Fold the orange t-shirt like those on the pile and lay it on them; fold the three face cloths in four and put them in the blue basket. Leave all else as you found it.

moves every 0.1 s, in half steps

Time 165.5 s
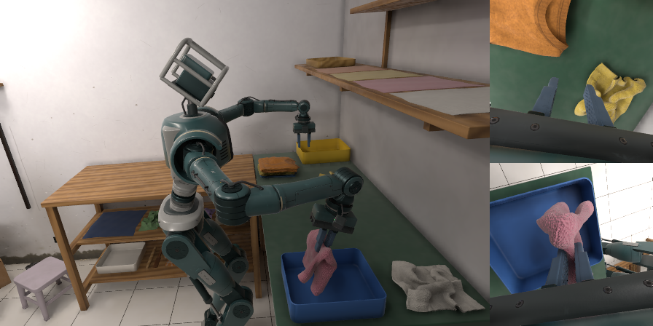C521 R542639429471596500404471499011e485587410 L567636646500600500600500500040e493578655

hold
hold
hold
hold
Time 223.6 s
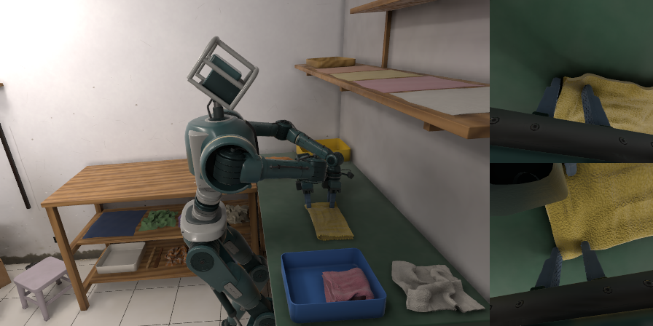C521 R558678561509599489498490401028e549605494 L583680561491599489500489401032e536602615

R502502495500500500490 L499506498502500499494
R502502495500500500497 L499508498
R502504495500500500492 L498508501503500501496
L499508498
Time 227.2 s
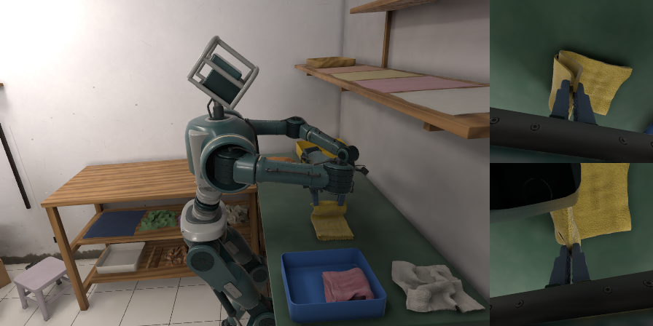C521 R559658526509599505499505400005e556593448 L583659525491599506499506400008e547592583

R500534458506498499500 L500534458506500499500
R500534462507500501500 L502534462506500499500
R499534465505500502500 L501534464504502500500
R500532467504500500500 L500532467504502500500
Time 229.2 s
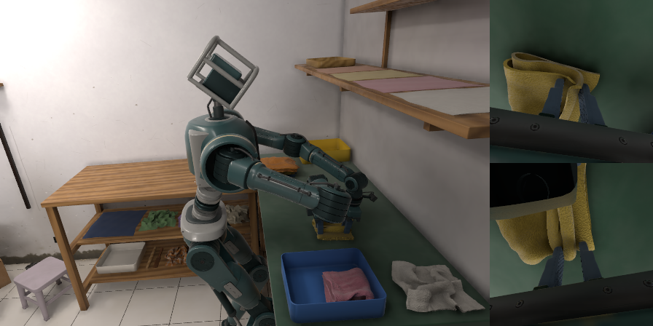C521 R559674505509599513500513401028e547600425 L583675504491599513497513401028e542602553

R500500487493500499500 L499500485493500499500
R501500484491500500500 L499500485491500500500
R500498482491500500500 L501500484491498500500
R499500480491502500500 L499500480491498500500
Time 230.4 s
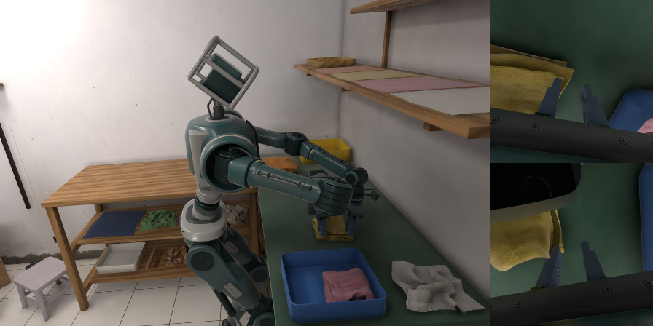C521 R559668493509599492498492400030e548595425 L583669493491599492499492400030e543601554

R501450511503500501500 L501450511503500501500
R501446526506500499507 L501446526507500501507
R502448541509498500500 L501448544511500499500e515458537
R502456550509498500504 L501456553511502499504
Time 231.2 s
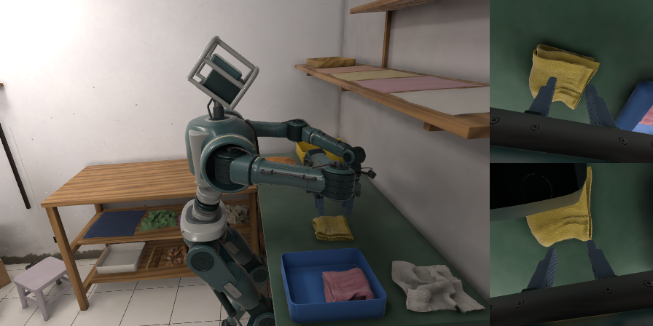C521 R559654508509600498499498400044e553590434 L584655507491600499498499400045e547591569

hold
hold
R502502508499500503503 L516490524500496500500
R503500516497500504505 L529478546502492499497
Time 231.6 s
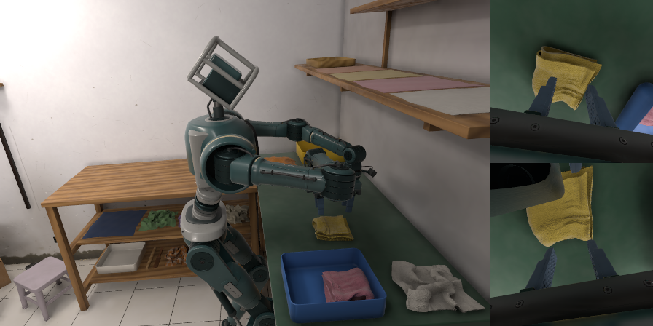C521 R559654509508600499499499400049e553590434 L586653510491600499500499400044e547590570

R503500521495500503500 L536474556503490501500
R503500521496500502503 L532474553503490501500
R504500518497500504500 L532474553502490499500
R504500518497502504500 L530474554502490499500
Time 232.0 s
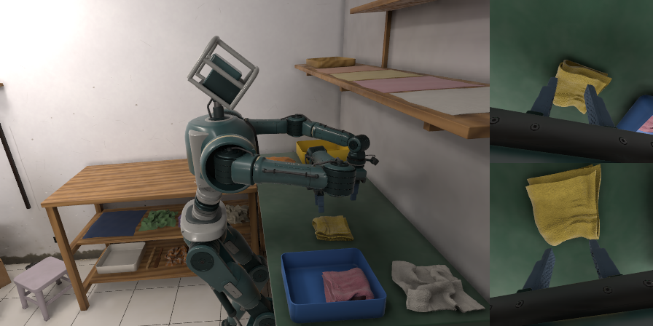C521 R560653513506600496498496400052e555590440 L593647522491600500508501400042e548587577

R509506518495502503500 L518482556502486499500e499480540
R515512517495500503500 L503490556501480497500e498482556
R518514516495500503500 L496494557500478496500e493490565
R518514516495500503500 L496494557502476495500
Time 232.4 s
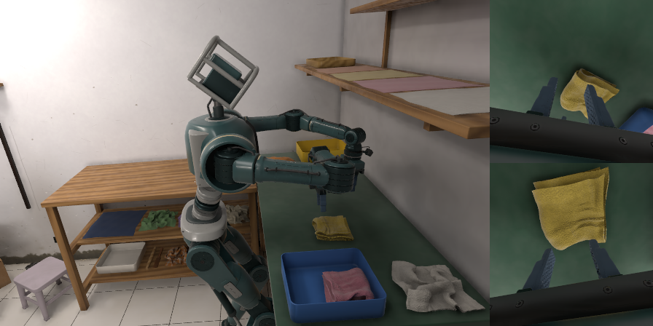C521 R563656517503600491498491400052e556591446 L593645535494600500523501403042e547584589

R518514516493500503500 L495494555502476495500
R518514514493500503503 L495494555500478496500
R517514516495500503500 L496492557500478496500
R517514516495500503500 L496492557503476496500
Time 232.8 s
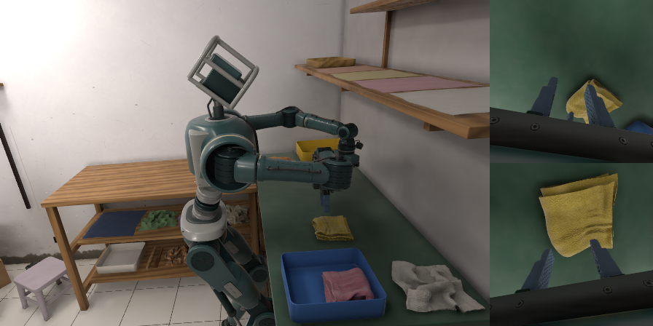C521 R567659520501599486498486401055e557592453 L592643547498600500539500408042e544583601

R517512516495500503500 L495492555503476496500
R516514515495500503500 L495492555500478496500
R511516508 L496492553501478497500
R505518502 L495490551500478500500e483490535
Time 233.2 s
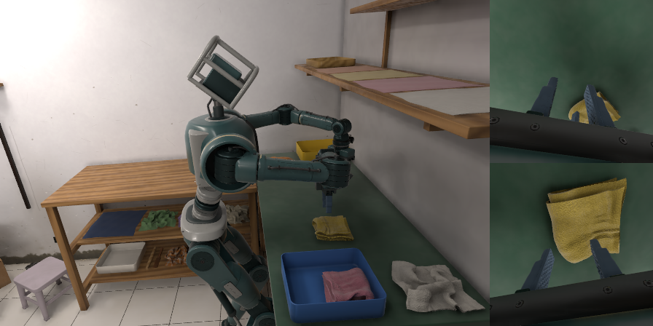C521 R570662523499599483498483401055e558594459 L591641559500600500555500416042e540582611

R504518500 L495488549500478500500e480486536
R503520501 L495488549500478500500
R500520500 L495490549501476502500
R502518499 L495490545501478502500
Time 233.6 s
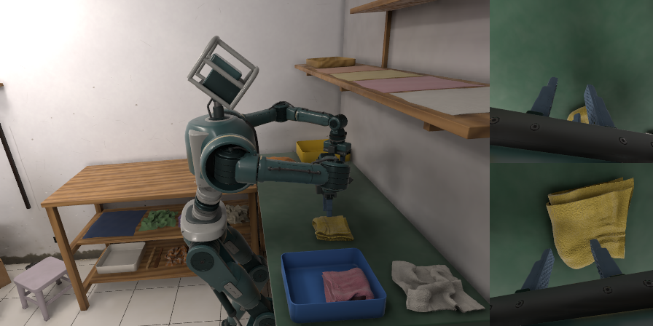C521 R570667523499599483498483401055e558596459 L590639570500600500569500427042e535580619

L496494529500488500500
L498498510500496500500
R500500500 L500500500
hold
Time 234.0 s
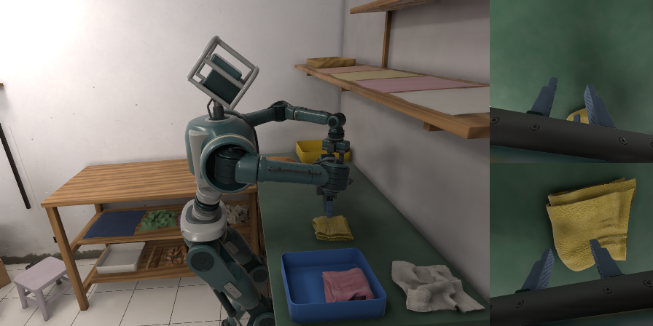C521 R570667523499599483498483401055e557597460 L590638572500600500571500430042e534580621

R500502500
R500508500
R502516499
R501520497
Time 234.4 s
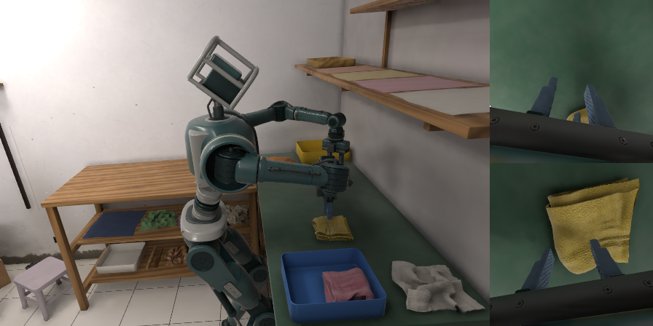C521 R571670523499599483498483401055e557597460 L590638572500600500571500430042e534580621

R499520498
R499520498
R500518500500498500500
R500510500
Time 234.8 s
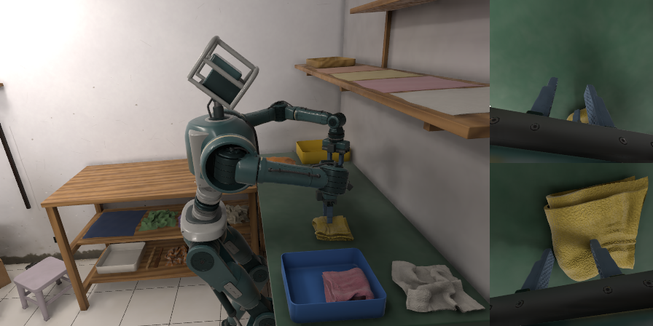C521 R571674522499599483499483401055e557600460 L590638572500600500571500430042e534580621

R500504500
hold
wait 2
R500504500
R500508500
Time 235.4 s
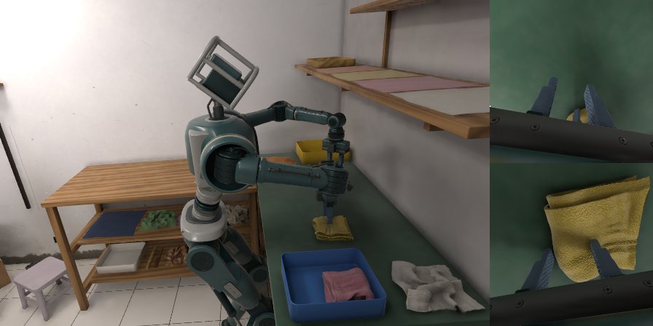C521 R571674522500599483499483401055e557600460 L590638572500600500571500430042e534580621

R500512500499502498500
R500512500
R500510500
hold
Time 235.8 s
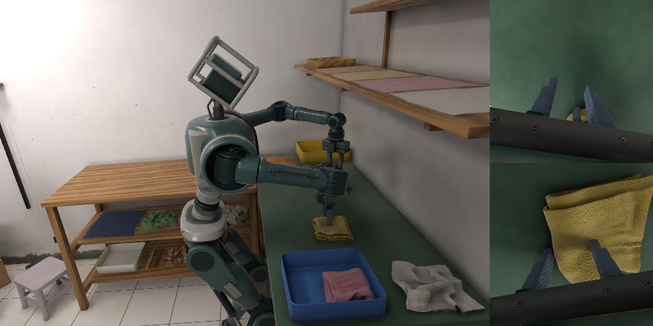C521 R571676522500599483498483401055e557601461 L590638572500600500571500430042e534580621

hold
hold
R500502500
R502504499
R502506499
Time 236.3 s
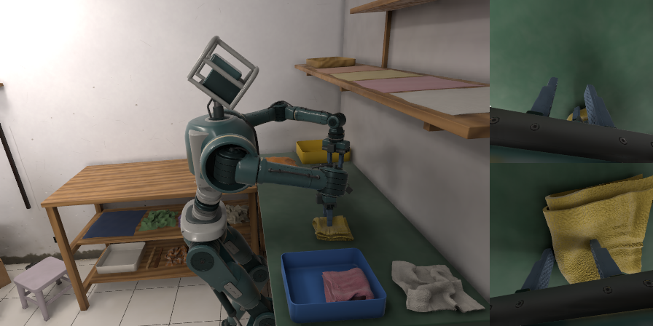C521 R571677522500599483498483401055e557601461 L590638572500600500571500430042e534580621

R499506498
R499506498
hold
R500504500
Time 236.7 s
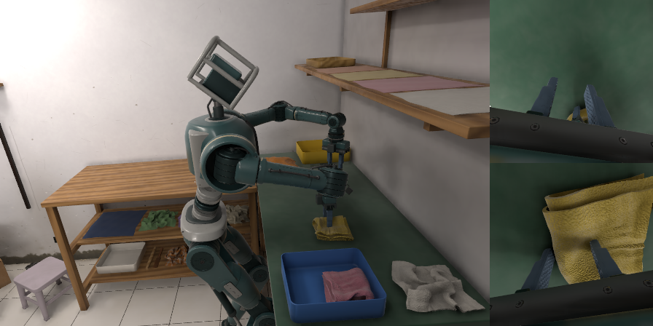C521 R571678522500599483498483401055e556602461 L590638572500600500571500430042e534580621

R500506500
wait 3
R501504497
R501506497
hold
R499506498500500500494
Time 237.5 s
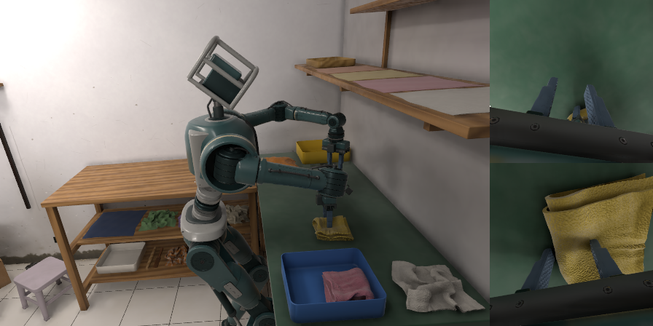C521 R571678522500599483498483402055e556602461 L590638572500600500571500430042e534580621

R500506496
R500506496501500502493
R500506496
R501506497502500499490
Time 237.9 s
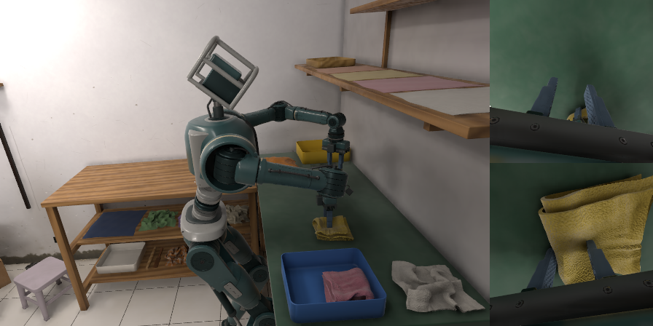C521 R571678521500598482498482402045e556602461 L590638572500600500571500430042e534580621

R500506496502500499490
R499506498503500501495
R500506496
R500506496502500499492
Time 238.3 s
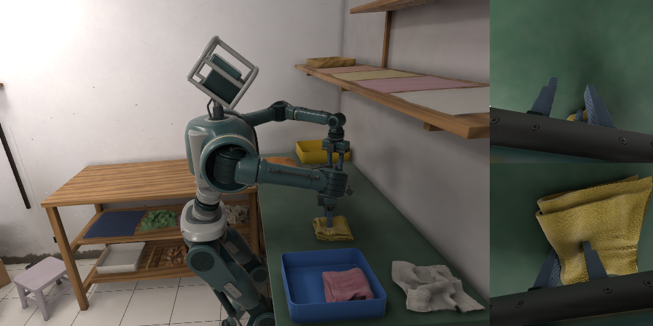C521 R571678520500598482498482402033e556602459 L590638572500600500571500430042e534580621

R499506494
R501508493500500500492
R500506491
R500506491501500502490
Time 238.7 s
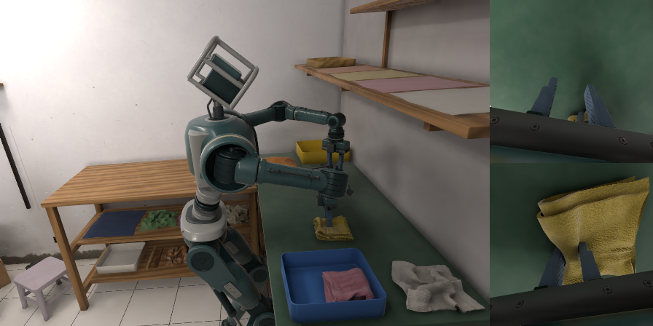C521 R571678519500598482498482402023e556601459 L590638572500600500571500430042e534580621

hold
R498508492
R499506489
R499506489500500500491
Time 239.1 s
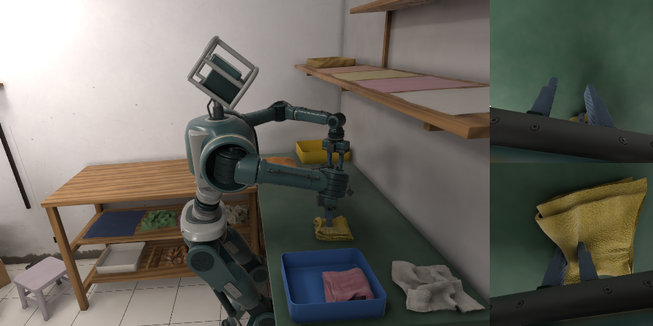C521 R571677519500599483498483401018e556601457 L590638572500600500571500430042e534580621

R501508488500500500491
R499508489500500500493
R499508489500500500493
R500508491498500501494
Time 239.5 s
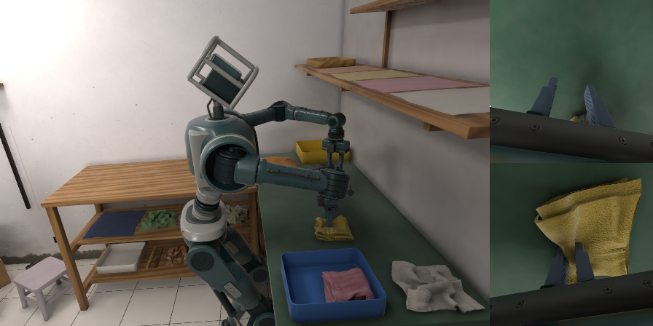C521 R571677517500599483499483401013e556601456 L590638572500600500571500430042e534580621

R501508493498500501494
R500508496497500499494
hold
R500508496500500500500
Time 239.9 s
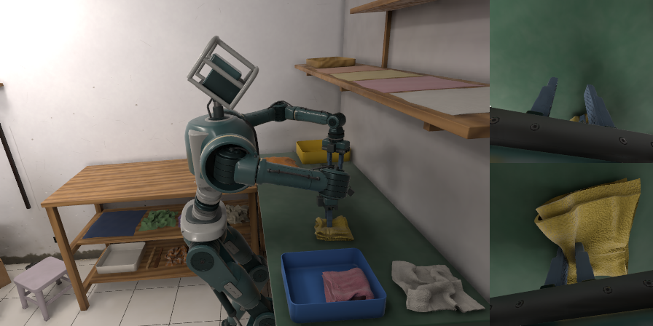C521 R571677517500598483498483402013e556601456 L590638572500600500571500430042e534580621

hold
R500500500
R501492497497500499500
R499480494496500500500
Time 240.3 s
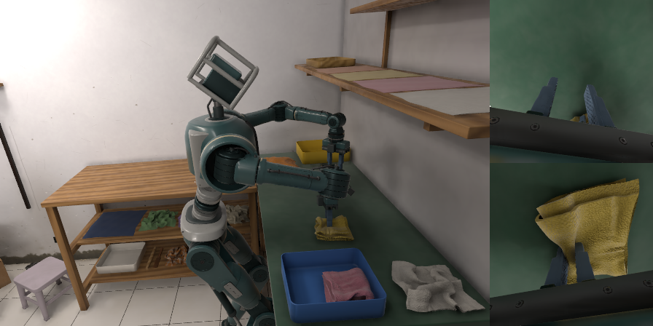C521 R571676517500598482498482402013e556600456 L590638572500600500571500430042e534580621

R500462491496502500500
R499444489495504503500
R499434485495508503500
R499432479496510500500
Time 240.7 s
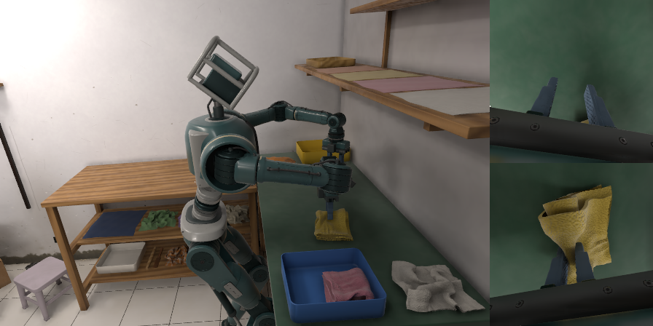C521 R570665515499598479495479402012e557594454 L590638572500600500571500430042e534580621

R500434476496512500500
R500436476496512500500
R497438475496514502500
R495444471496516502500
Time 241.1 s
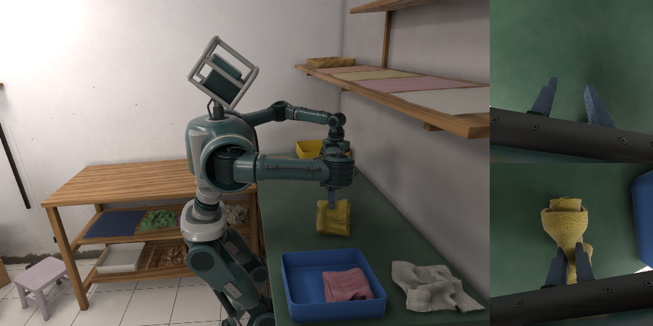C521 R570651509497597477486476404012e557587449 L590638572500600500571500430042e534580621

R489458463496520502500
R480476454496524502500
R476484449496526502500
R476486449496528502500
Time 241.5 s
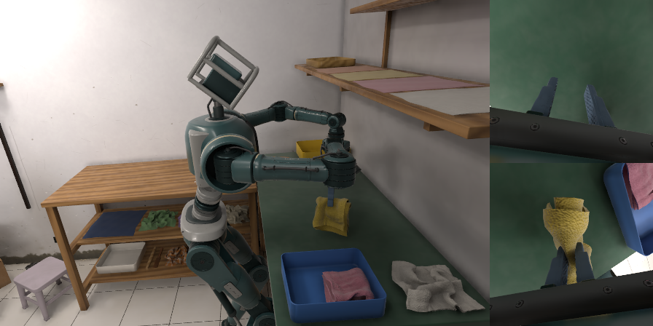C521 R566644500492597476471474408012e555584440 L590638572500600500571500430042e534580621

R476486449498528501500
R476486449498528501500
R476484449496528502500
R476484449496528502500
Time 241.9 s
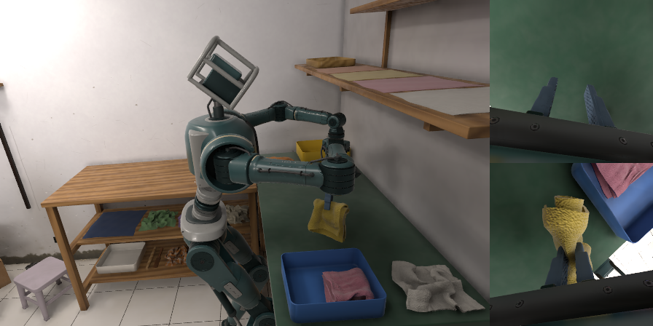C521 R561641489486596476453473416012e550583429 L590638572500600500571500430042e534580621

R476486449498528501500
R476486449498528501500
R477486451496528502500
R477486451496528502500
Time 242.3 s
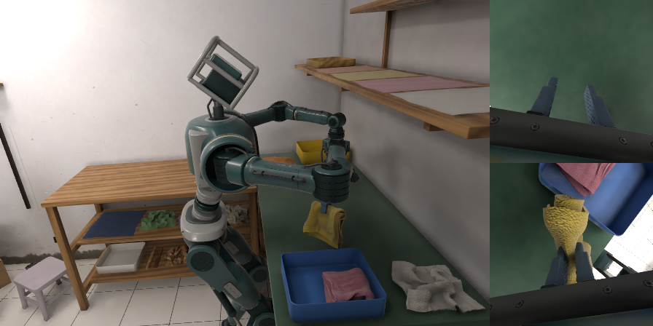C521 R556638478480596479437471428012e544582418 L590638572500600500571500430042e534580621

R474490450496528502500
R470496450497528504500
R466500452498528505500e457496456
R467500454498526505500
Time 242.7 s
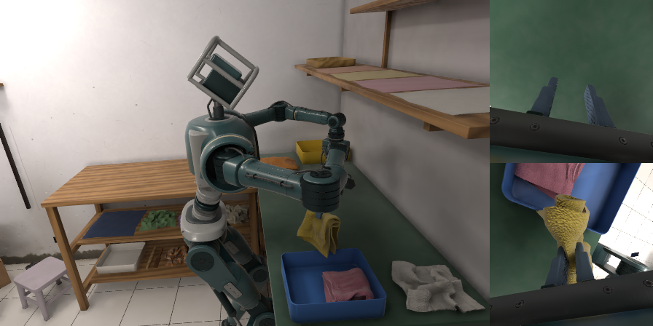C521 R549637467474595482424468443012e535582407 L590638572500600500571500430042e534580621

R467500454495526504500
R468502451495528504500
R468502451498528505500
R466500452498528505500
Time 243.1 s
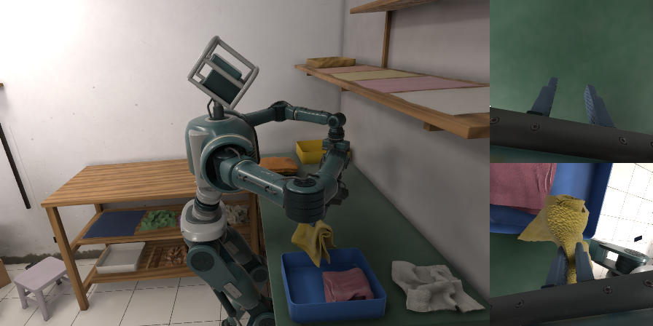C521 R542637456467594486415465460012e523582398 L590638572500600500571500430042e534580621

R467500454496528506500
R469502453496526506500
R469502453496526506500
R467500454498528505500
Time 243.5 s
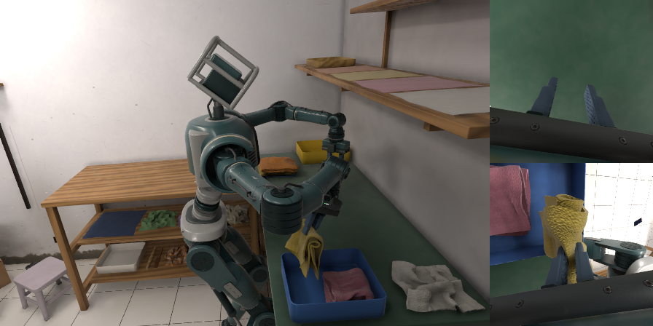C521 R535637446461592492411460478012e510584391 L590638572500600500571500430042e534580621

R467500454498528505500
R469502453496528506500
R465506455496522506500
R461512456497516508500
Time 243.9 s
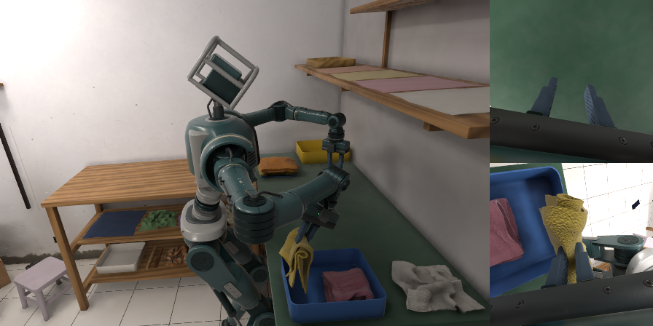C521 R528638436457590499410457496012e495585387 L590638572500600500571500430042e534580621

R462516463497508508500
R469516473499504507500
R480510485
R493504495499500503500
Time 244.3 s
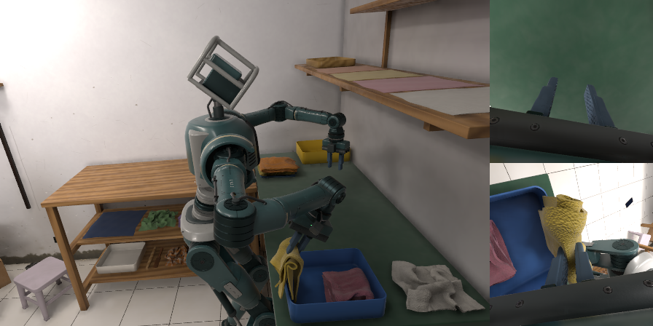C521 R521641430453588500412453500012e486585386 L590638572500600500571500430042e534580621

hold
hold
R500500500
hold
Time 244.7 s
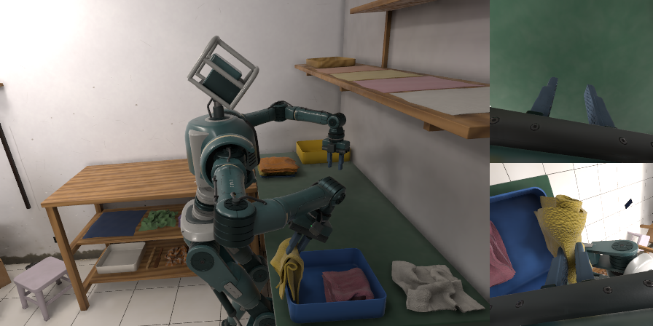C521 R521641429452588500412452499012e487585386 L590638572500600500571500430042e534580621

R500500500499502503500
hold
hold
hold
